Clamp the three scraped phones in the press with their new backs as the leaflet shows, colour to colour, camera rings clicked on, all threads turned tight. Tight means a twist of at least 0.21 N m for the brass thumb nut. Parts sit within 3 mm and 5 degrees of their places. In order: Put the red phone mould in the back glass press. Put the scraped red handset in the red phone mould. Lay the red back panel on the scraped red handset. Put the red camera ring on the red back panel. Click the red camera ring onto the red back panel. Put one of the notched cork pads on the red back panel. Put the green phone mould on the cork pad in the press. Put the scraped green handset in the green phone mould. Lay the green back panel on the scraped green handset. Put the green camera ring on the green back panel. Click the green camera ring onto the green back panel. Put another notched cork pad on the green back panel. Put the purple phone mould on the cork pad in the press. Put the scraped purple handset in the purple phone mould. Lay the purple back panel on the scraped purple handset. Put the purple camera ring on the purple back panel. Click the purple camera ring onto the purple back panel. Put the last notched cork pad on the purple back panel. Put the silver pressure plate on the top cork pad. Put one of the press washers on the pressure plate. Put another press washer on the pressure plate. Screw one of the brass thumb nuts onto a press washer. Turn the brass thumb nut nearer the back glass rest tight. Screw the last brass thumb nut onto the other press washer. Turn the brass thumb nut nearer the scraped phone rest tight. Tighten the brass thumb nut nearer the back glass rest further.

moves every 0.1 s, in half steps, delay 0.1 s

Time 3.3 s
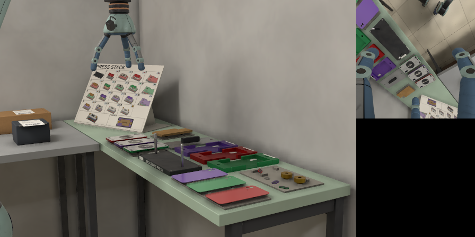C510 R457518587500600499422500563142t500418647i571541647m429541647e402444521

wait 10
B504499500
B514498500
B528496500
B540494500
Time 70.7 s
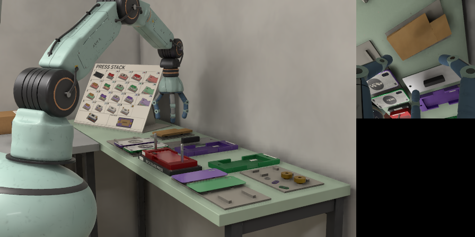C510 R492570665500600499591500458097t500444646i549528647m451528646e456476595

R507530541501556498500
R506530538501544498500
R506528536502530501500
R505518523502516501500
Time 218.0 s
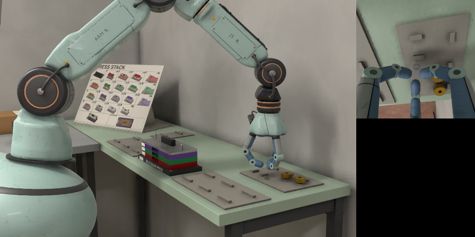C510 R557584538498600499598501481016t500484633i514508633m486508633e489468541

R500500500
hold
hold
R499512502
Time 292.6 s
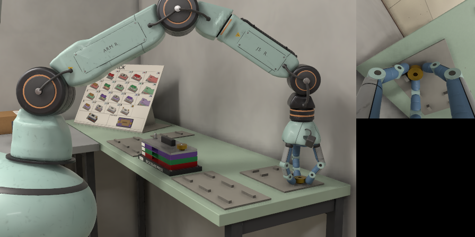C510 R576588528499600500414499552029t500477647i520512647m482510647e500483534

R498502499500500500500t500504499i496498498m505497498
Rt500511494i486492492m515491491
Rt500519490i477487485m524486484
R500492500t500521489i475486484m526485483
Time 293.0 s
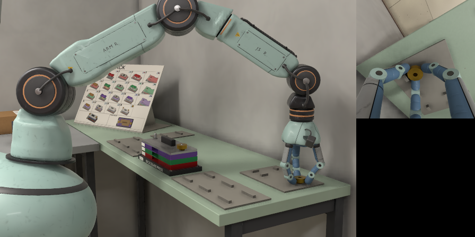C510 R576588528499600500414499551025t500479647i517510646m483510646e500483534

R500480500
R500472500
R500468500m526485483
R502478501
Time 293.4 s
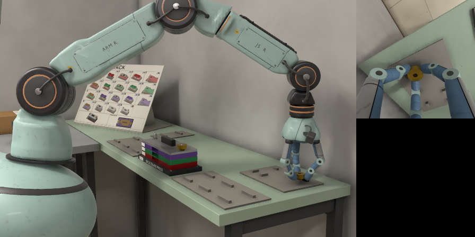C510 R576584528499600500414499551022t500481646i517509645m484509646e499482534

hold
hold
R500500500
hold
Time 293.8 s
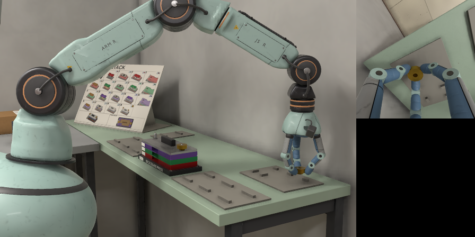C510 R576582528499600500414499551022t500481646i517509645m484510646e498481534

R489494507500498500500
R471484522500496500500i476488485
R450470538500490500500
R434462547500482500500
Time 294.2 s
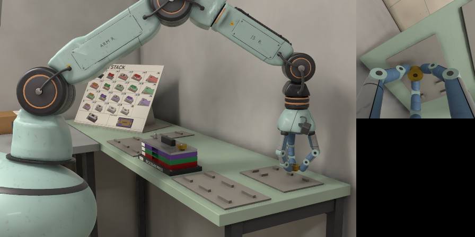C510 R573580530499600500413499550022t500481646i517509645m484510646e496477536

R425458554500478500500
R425458556500474500500
R422460557499472502500
R420466558499470502500
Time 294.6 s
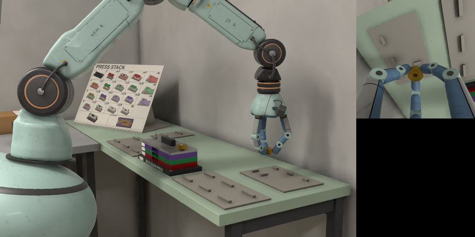C510 R556570543500600500405500533022t500481646i517509645m484510646e484463542

R420474558501470503500
R419482560502468501500
R418490562500468500500i475489485m525484482
R416496561499466502500
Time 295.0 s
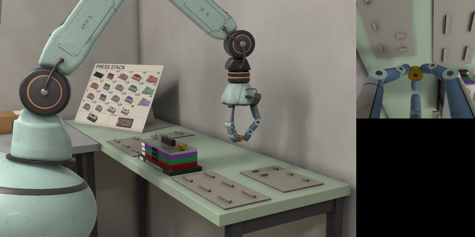C510 R540566554500600500401500513022t500481646i517509645m484510646e469453547

R416498561499466502500
R416500561499468502500
R416500563499468502500
R416500561500468500500
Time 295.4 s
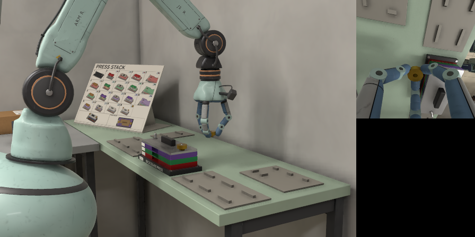C510 R519565570500600498401500485023t500481646i516510645m483509646e457447550

R416500561502468501500
R417498560501470503500
R419498560501470503500
R417500560501472503500
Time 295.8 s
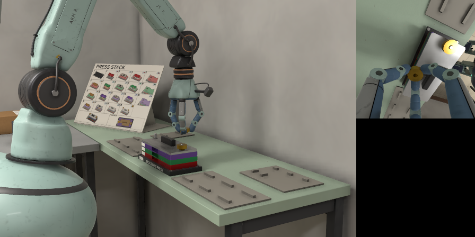C510 R501565583501600498408500461022t500481646i516510645m483509646e447443551

R420500558501476503500
R425500556502478501500i477488486m526485483
R441502545502484501500
R460504530501490503500
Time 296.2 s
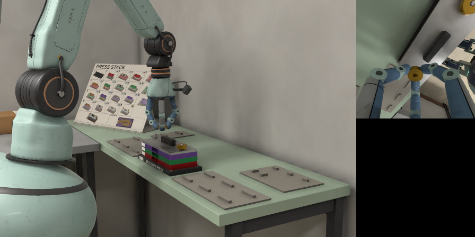C510 R484565595501600499416500445022t500481646i516510645m483509646e440442552

R477504517501494503500
hold
R497500503
hold
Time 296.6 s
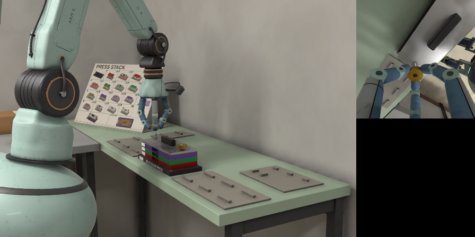C510 R480566598500600499419500442022t500481646i516510645m483509646e439442553

hold
hold
R502510501
R504518501
R504518501
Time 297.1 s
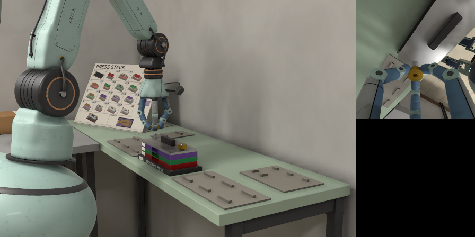C510 R480567599500600499418500442022t500481646i516510645m483509646e440442553

R502512501
R500506500
hold
hold
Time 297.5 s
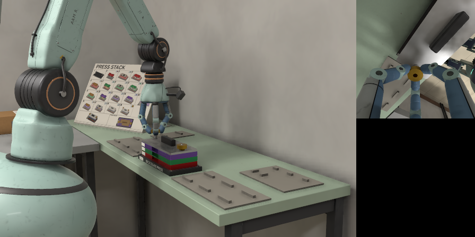C510 R480570599500600499418499442022t500481646i516510645m483509646e442443555

R499502502
R499504502t499519490m527485482
R500506500
R500508500
R500510500
